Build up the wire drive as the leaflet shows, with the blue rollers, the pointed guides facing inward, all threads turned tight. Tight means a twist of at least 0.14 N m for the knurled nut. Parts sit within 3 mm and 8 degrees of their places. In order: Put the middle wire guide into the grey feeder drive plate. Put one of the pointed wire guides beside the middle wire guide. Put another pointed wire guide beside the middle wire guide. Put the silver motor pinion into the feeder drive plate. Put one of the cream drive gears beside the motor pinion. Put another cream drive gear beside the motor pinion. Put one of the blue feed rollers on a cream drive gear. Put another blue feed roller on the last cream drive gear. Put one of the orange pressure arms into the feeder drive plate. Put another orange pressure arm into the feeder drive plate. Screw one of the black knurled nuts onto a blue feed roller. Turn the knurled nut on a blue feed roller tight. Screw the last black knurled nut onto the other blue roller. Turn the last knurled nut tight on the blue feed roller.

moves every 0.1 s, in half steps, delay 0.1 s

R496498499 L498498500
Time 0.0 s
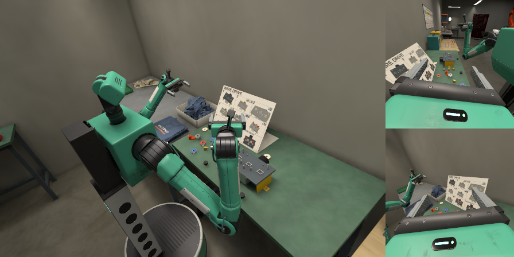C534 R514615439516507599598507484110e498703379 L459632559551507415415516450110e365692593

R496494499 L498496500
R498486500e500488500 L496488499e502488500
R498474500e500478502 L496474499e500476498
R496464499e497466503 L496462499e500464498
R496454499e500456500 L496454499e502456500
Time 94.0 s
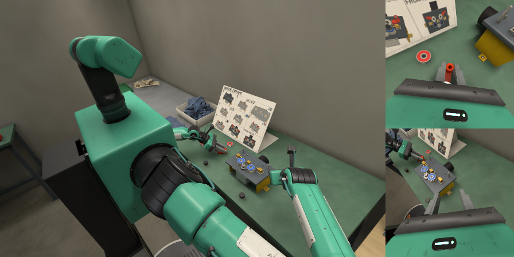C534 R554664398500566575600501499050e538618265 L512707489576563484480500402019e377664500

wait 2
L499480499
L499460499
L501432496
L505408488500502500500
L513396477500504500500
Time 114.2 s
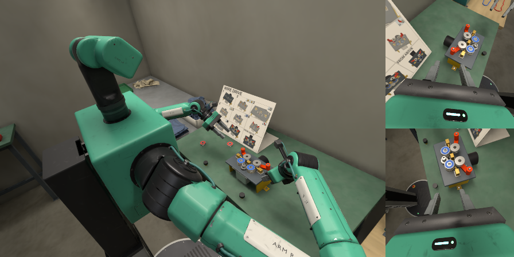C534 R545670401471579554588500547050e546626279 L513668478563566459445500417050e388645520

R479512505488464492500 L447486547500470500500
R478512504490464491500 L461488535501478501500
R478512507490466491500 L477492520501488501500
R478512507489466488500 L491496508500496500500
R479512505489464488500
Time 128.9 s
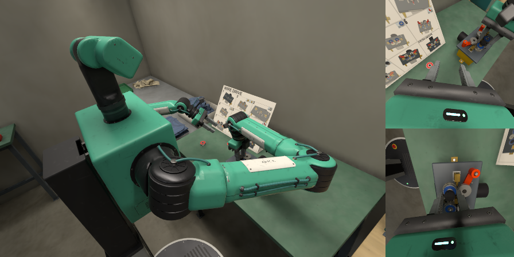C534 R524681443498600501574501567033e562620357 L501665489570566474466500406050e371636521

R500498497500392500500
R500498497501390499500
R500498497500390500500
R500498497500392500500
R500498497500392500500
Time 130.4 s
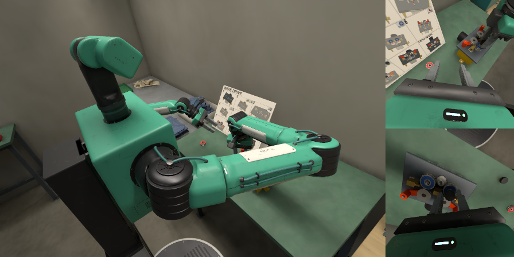C534 R524681443498600501407498537033e564608359 L501665489570566474466500406050e371636521

hold
hold
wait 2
R501498496500528500500
R501498496500558500500
R501500496500584500500
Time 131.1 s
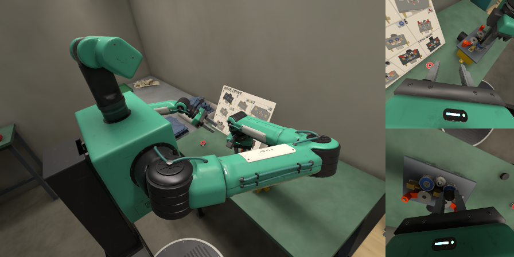C534 R524681443498600501413497549024e564609359 L501665489570566474466500406050e372636521

R501500496500600500500
R498500496500608500500
R498500496500610500500
R498500496501610501500
R498500496501610501500
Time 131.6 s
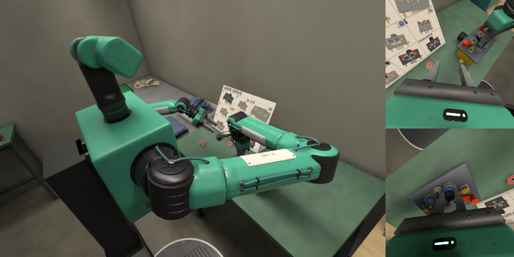C534 R524681443498600501475498597024e563613358 L501665489570566474466500406050e372636521

R498500496501608501500
R497500495501608501500
R496500496501610501500
R496500496501610501500
R496500496501608501500
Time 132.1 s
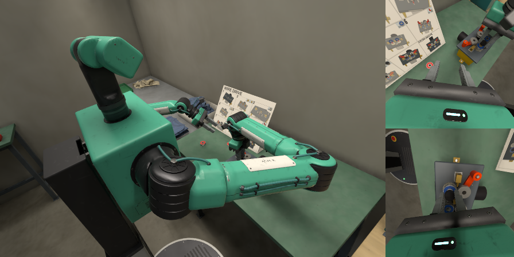C534 R524681443499600501574500567024e562620357 L501665489570566474466500406050e372636521

R494500497501608501500
R494500497501608501500
R494500497501608501500
R494500497501608501500
R493500499501608501500
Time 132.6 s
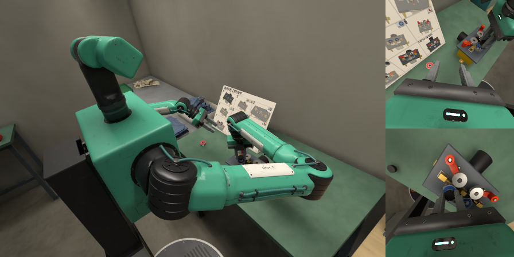C534 R524681443498600501597502477024e559627356 L501665489570566474466500406050e371636521

R493500499501608501500
R493500499501608501500
R493500499501608501500
R494500500501608501500
R493498502501608501500
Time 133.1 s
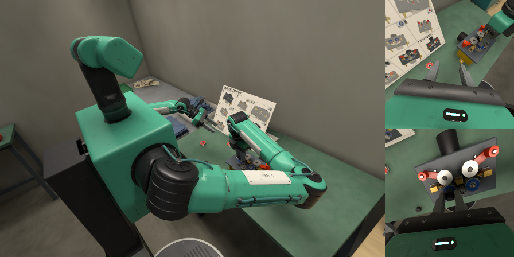C534 R525681443498600500535501406024e556635355 L501665489570566474466500406050e371636521

R493498502501608501500
R493498502501608501500
R493498502503604500500
R493498502503582500500
R493498502501556501500
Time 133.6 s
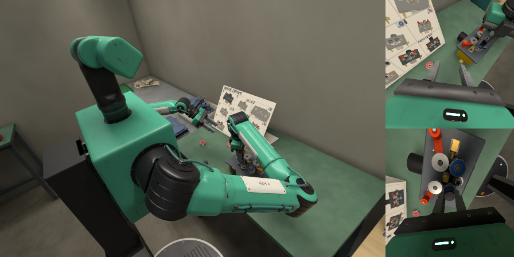C534 R525682443498600500451499413024e550644355 L501665488570566474466500406050e371636521

R493498502501530501500
R493498502503510500510
R493498502501500501509
R497498500501494501500
R500498497501472501500
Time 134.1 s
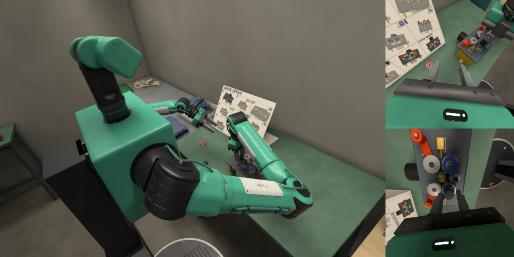C534 R524682444498600501430499428033e548647356 L501665489570566474466500406050e371636521

R500500494501444499500
R500498494501418499500
R498498496500400500500
R500498497500392500500
R500498497500392500500
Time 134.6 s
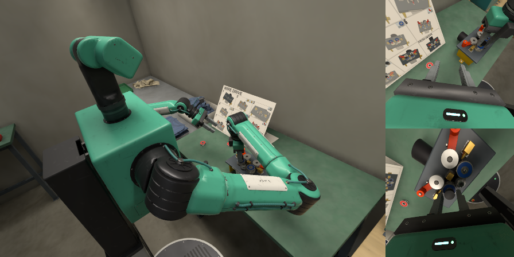C534 R524682443498600501488501401033e552642355 L501665489570566474466500406050e372636521

R501498496500392500500
R501498496500392500500
R501498496500392500500
R500498497501390501500
R500498497501392501500
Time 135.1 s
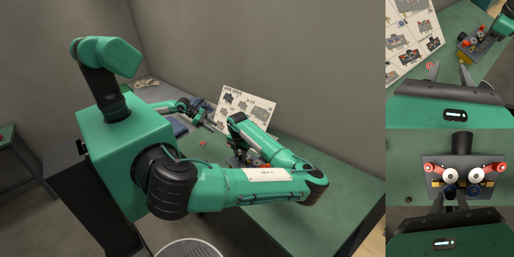C534 R524682443498600501576502435033e557632356 L501665489570566474466500406050e372636521

R500498497501392499500
R500498497501392499500
R500498497500390500500
R501498499500390500500
R500498497500392500500
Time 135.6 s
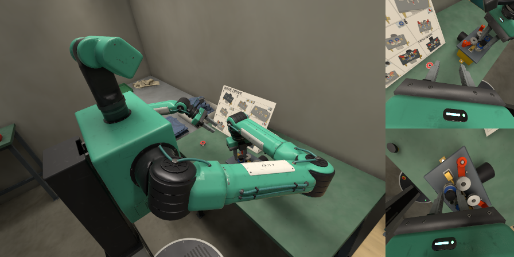C534 R524682443498600501596502528033e560624356 L501665489570566474466500406050e372636521

R500498497500392500500
R500498497500392500500
R500498497500390500500
R500498497500390500500
R500498497501392501500
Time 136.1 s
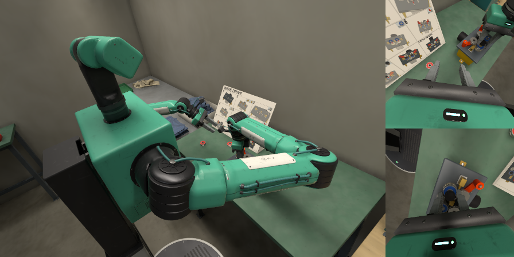C534 R524682443498600501530500595033e562617358 L501665489570566474466500406050e372636521

R500498497500392500500
R500496497501392499500
R500498497501390499500
R500498497500390500500
R498498496500396500500
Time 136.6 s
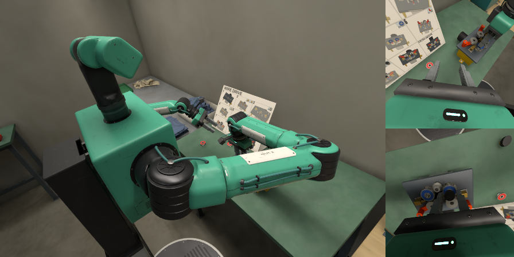C534 R524682443498600502437498578033e563611359 L501665489570566474466500406050e371636521

R500498497500418500500
R500498497500444500500
R500498497500472500500
R500498497500490500500
hold
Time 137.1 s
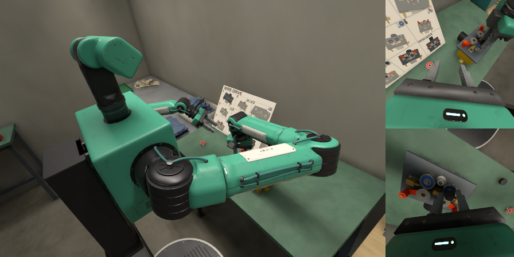C534 R524682443498600501406497534033e564608360 L501665489570566474466500406050e371636521

hold
R500498497500502500481
hold
hold
R500498497
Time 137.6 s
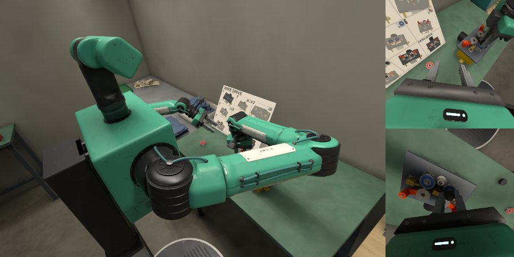C534 R524682443497600501406497534024e564608360 L501665489570566474466500406050e371636521

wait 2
R500498497501528499500
R500498497500558500500
R500498497500584500500
R498498496500600500500
R498498496500608500500
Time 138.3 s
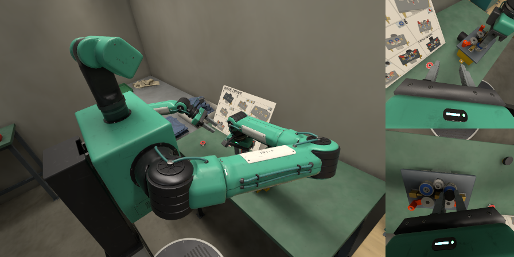C534 R524682443498600501424498565024e564610359 L501665489570566474466500406050e372636521

R498498496500608500500
R497498497500608500500
R497498497500610500500
R497498497501610501500
R497498497501608501500
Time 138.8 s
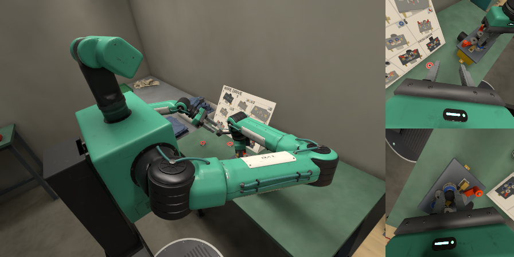C534 R524682443498600501522499598024e563615358 L501665489570566474466500406050e371636521

R497500497501608501500
R497500497501608501500
R496500499501610501500
R496498499501610501500
R496500499501608501500
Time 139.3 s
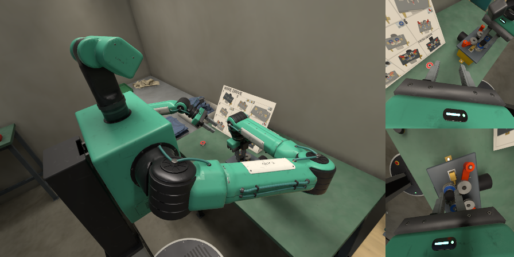C534 R524682443498600501593501536024e561622357 L501665489570566474466500406050e371636521

R496500499501608501500
R496498499501608501500
R494498500501610501500
R494498500501610501500
R494498500501608501500
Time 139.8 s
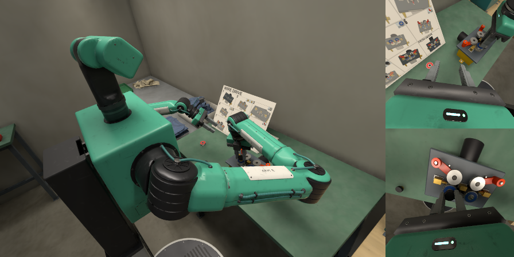C534 R524682443498600501587502450024e558630356 L501665489570566474466500406050e371636521

R494498500501608501500
R493498499501608501500
R493498499501608501500
R493498499501608501500
R492498500501608501500
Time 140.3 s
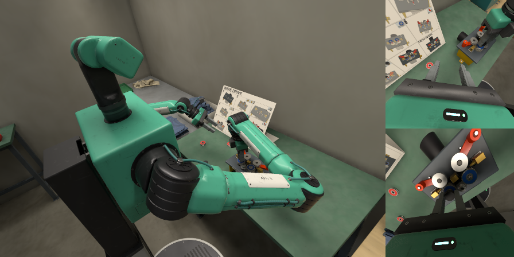C534 R525682443498600501497501400024e554638355 L501665489570566474466500406050e371636521

R492498500501604501500
R492498500501582501500
R492498500501556501500
R492498500501528501500
R492498500501510501510
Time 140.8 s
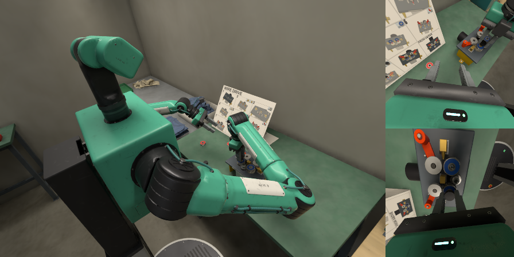C534 R525682443498600501431499428024e549646355 L501665489570566474466500406050e371636521

R492498500501500501509
hold
hold
R501500499500496500500
R503500497500472500500
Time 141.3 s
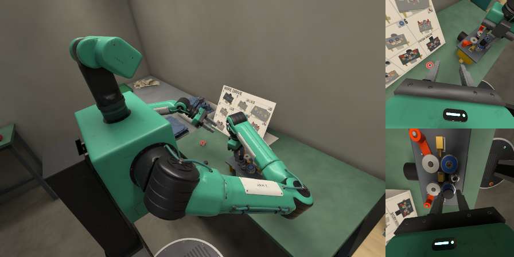C534 R524682443498600501430499429033e548647355 L501665489570566474466500406050e371636521

R501498496501444499500
R501496496501418499500
R498498496500400500500
R500498497500394500500
R500498497500392500500
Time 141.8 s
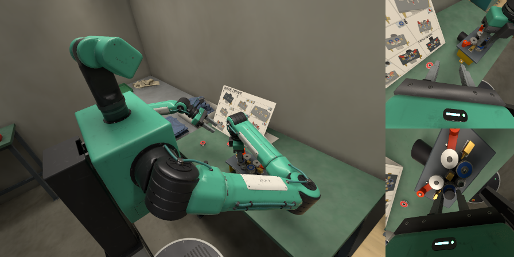C534 R524682443498600501487501401033e552641355 L501665489570566474466500406050e372636521

R500498497500392500500
R500498497500392500500
R501498496501392501500
R501498496501392501500
R500498497501392499500
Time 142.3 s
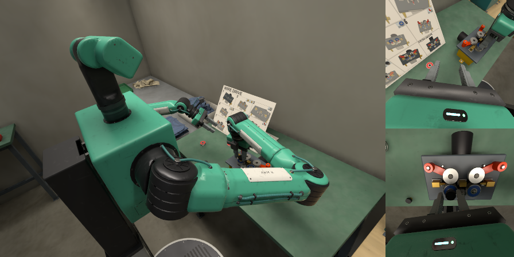C534 R524682443498600501568502427033e557632356 L501665489570566474466500406050e372636521

R500498497501392499500
R500498497500392500500
R500498497500394500500
R500498497500394500500
R500498497500392500500
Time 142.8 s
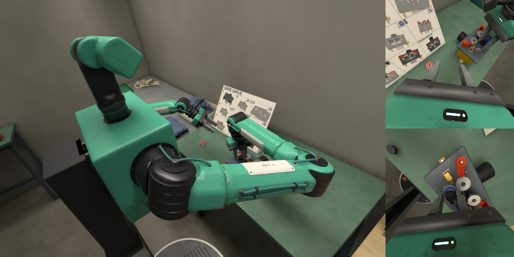C534 R524682443498600501597502525033e560624357 L501665489570566474466500406050e372636521

R500498497500392500500
R500498497500392500500
R500498497500392500500
R500498497500392500500
R500498497501392501500
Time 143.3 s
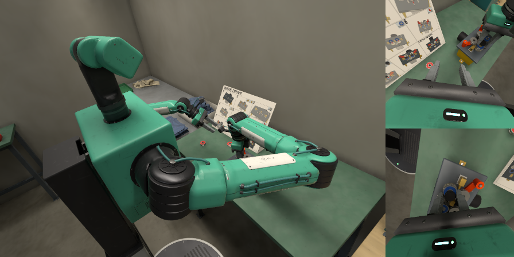C534 R524682443498600501542500591033e562617358 L501665489570566474466500406050e372636521

R500498497500392500500
R500496497501392499500
R500498497501392499500
R500498497500394500500
R498498496500398500500
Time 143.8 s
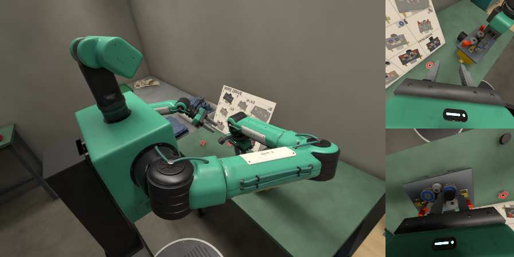C534 R524682443498600502441498580033e563611359 L501665489570566474466500406050e371636521

R500498497500418500500
R500498497500444500500
R500498497500472500500
R500498497
hold
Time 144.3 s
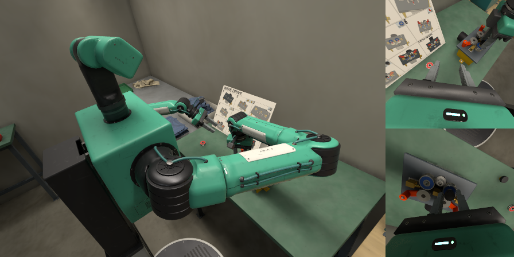C534 R524682443498600501408497539033e564608360 L501665489570566474466500406050e371636521

R498498496500500500481
hold
hold
R500498497
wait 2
R500498497500528500500
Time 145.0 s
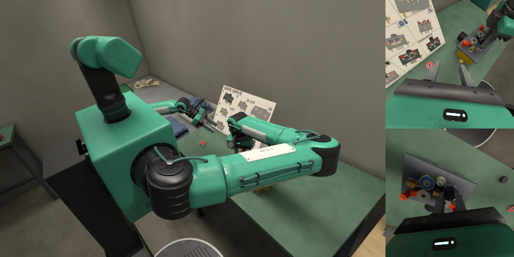C534 R524682443498600501408497538024e564608360 L501665489570566474466500406050e371636521

R500498497500558500500
R500498497500584500500
R498498496500600500500
R497498497500606500500
R497498497500608500500
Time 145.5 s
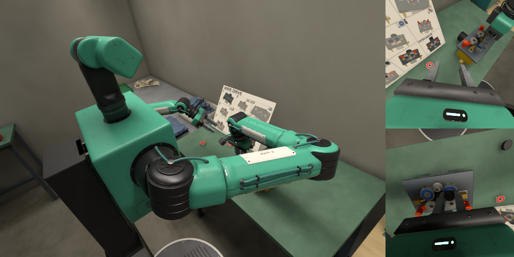C534 R524682443498600501450498586024e563611359 L501665489570566474466500406050e371636521

R497498497501608501500
R497498497501608501500
R497498497500608503500
R497498497500608503500
R496500496501608501500
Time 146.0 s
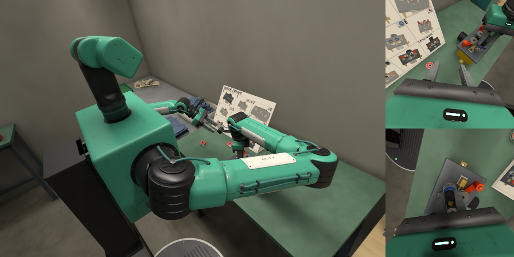C534 R524682443498600501534500594024e562617358 L501665489570566474466500406050e371636521

R494500497501608501500
R494500497500608503500
R494498497500608503500
R494498497501608501500
R493498499501606501500
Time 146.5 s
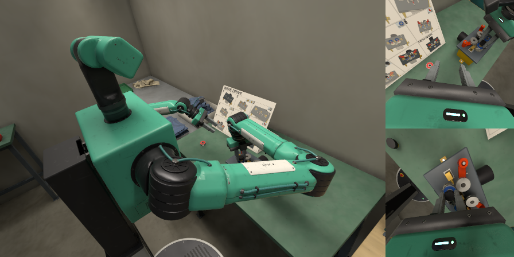C534 R524682443499600501597501524024e560624357 L501665489570566474466500406050e371636521

R493498499500606503500
R493498499500608503500
R493498499501608501500
R493498499501608501500
R492498500503608503500
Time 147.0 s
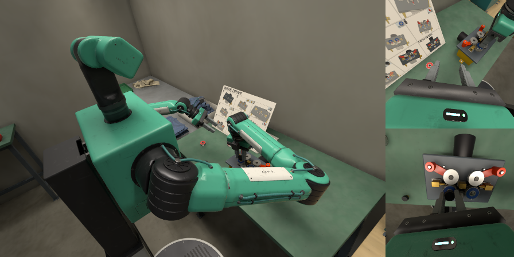C534 R524682443499600500568501426024e557631356 L501665489570566474466500406050e371636521

R492498500503608503500
R492498500501606501500
R492498500501606501500
R492498500503608503500
R490498502503604503500
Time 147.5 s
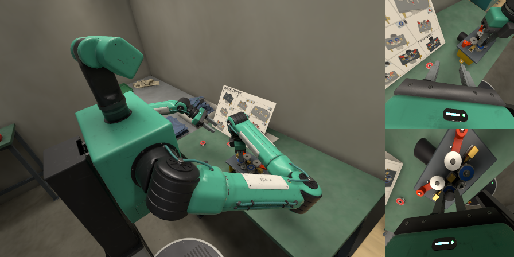C534 R525682443499600500477500403024e553640355 L501665489570566474466500406050e371636521

R490498502501582501500
R490498502501554501500
R490498502503526500500
R490498502503508500510
R490498502501500501509
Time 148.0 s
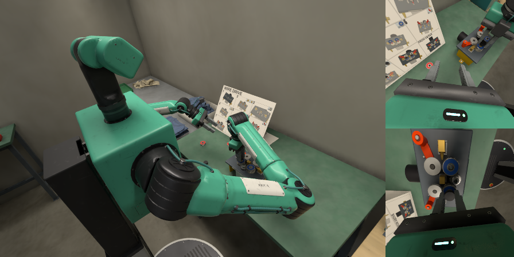C534 R525682443499600500430499429024e549646355 L501665488570566474466500406050e371636521

R493498502501500501500
hold
R503500497503494500500
R501500496501472499500
R500498494500444500500
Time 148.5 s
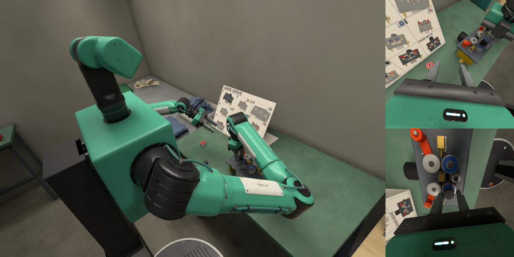C534 R524682444498600501431499428033e549647355 L501665489570566474466500406050e371636521

R498496496500420500500
R500498497500404500500
R500498497500396500500
R501498496500394500500
R500498497501394499500
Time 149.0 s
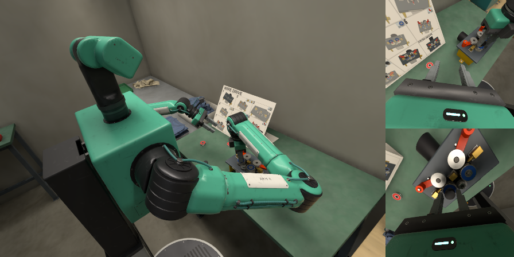C534 R524682443498600501496501400033e553639355 L501665489570566474466500406050e372636521

R500498497503394500500
R500498497500394500500
R501498496500394500500
R500498497500394500500
R500498497500394500500
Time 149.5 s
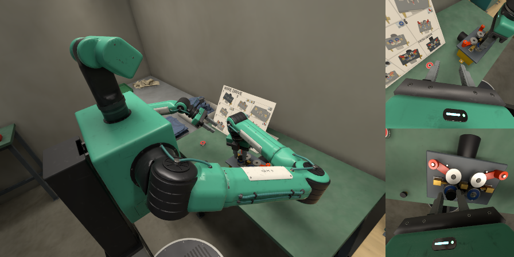C534 R524682443498600501585502447033e558630356 L501665489570566474466500406050e372636521

R500498497500394500500
R500498497500394500500
R500498497503394500500
R500498497501394501500
R501498496500394500500
